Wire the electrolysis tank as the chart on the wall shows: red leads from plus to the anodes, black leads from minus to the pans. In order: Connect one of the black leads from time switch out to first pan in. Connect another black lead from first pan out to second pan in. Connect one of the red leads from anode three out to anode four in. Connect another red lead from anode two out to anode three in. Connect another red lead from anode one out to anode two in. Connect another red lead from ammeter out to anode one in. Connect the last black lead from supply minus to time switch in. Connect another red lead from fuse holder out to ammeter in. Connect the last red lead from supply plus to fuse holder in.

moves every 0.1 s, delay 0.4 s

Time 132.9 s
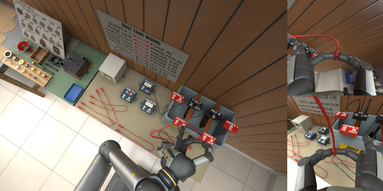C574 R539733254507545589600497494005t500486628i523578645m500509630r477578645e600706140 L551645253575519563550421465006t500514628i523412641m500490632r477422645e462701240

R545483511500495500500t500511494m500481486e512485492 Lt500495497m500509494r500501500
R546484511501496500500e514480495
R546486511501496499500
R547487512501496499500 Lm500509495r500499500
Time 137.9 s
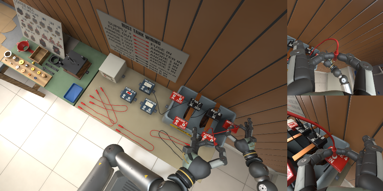C574 R622735275485537592598495518005t500486629i523578645m500509630r477578645e606698137 L561654252575521563556429457006t500514629i523412641m500491632r477422645e464704238

R499514497
hold
Rt500519487m500472477
hold
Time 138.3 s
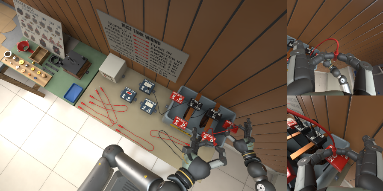C574 R622737275485536592598495518005t500486629i523578645m500509630r477578645e605699138 L561654252575521563556429457006t500514629i523412641m500491632r477422645e464705237

R499510497
R499505498
R499500499t500515491m500477484e502495502
R499499500t500505497m500491495
Rt500499500m500499500
R499499499m500501500
Rt500499500
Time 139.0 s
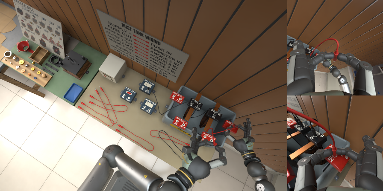C574 R622737275485537592598495518005t500486629i523578645m500509630r477578645e606698138 L561654252575521563556429457006t500514629i523412641m500491632r477422645e465705237

Rm500501499 L498499499
Rt500497499m500502499
Rt500493500i500508496m500509500r500508496
Rt500491500i500514492m500510500r500514492
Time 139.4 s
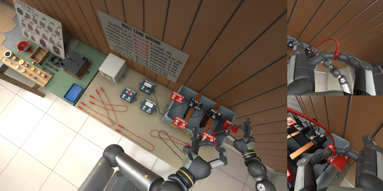C574 R622737275485537591598495518009t500484629i523578645m500510631r477578645e606697138 L562654252575521563556429457006t500514629i523412641m500491632r477422645e464704237

Rt500494500i500514492m500507500r500517489
Rt500499500i500513491r500516489
Rt500502500i500512492r500511492
Ri500510493r500507495
Ri500507494r500505496
